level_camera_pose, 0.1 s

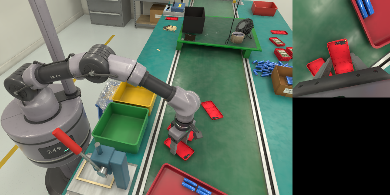R 133 719 458, 0 100 0, -73 0 -69, 64. Camera 736, -1 68 73, 100 1 0
R533680364500600500427500431064

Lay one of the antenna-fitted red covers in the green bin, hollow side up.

R532673365499600500430500429054
